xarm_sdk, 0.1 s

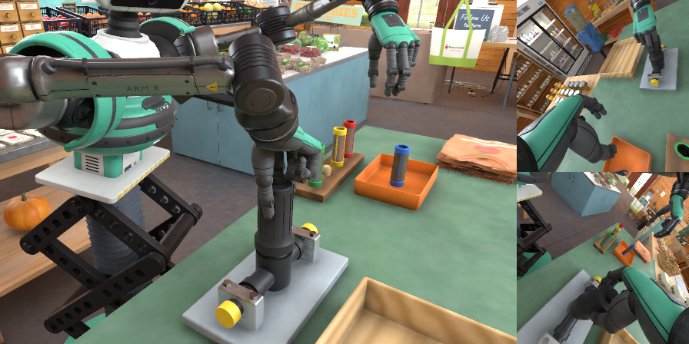R 444 -290 169, 1 -1 -100, 17 98 -1, 40, tips 14 19 124, 24 73 125, 7 73 125, -10 43 56, -22 42 51. L 592 50 270, 1 0 -100, -46 89 -1, 56, tips 15 -11 124, 23 -82 126, 6 -82 126, -10 -40 66, -21 -39 59. Base. Camera 534 -776 441, -21 88 -42, 97 23 0
right.set_servo_cartesian([444.2, -289.7, 169.3, -179.5, 0.5, 170.0])
right.set_gripper_position(351)
right.move_thumb(14.4, 18.6, 124.2)
right.move_index(23.9, 73.5, 125.4)
right.move_middle(6.7, 73.1, 125.0)
right.move_ring(-10.1, 43.3, 55.8)
right.move_little(-21.9, 41.8, 50.5)
left.set_servo_cartesian([592.1, 50.1, 269.6, -179.6, 0.2, -152.9])
left.set_gripper_position(497)
left.move_thumb(14.9, -11.2, 124.5)
left.move_index(23.3, -82.4, 125.6)
left.move_middle(6.4, -82.2, 125.6)
left.move_ring(-10.3, -40.4, 65.8)
left.move_little(-21.5, -38.9, 59.3)
base.move(0.0, 0.0, 0.0)

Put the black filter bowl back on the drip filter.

right.set_servo_cartesian([445.4, -290.0, 165.9, -179.5, 0.2, 143.5])
right.set_gripper_position(217)
right.move_thumb(19.0, 55.5, 112.2)
right.move_index(21.4, 53.4, 120.3)
right.move_middle(5.7, 55.8, 119.0)
right.move_ring(-10.4, 42.7, 56.0)
right.move_little(-21.5, 41.8, 50.5)
left.set_servo_cartesian([592.9, 49.5, 269.3, -179.7, 0.2, -153.0])
left.set_gripper_position(498)
left.move_thumb(15.0, -11.3, 124.5)
left.move_index(23.2, -82.4, 125.5)
left.move_middle(6.4, -82.6, 125.5)
left.move_ring(-10.3, -40.4, 65.9)
left.move_little(-21.2, -38.9, 59.3)
base.move(0.1, -0.1, 0.0)
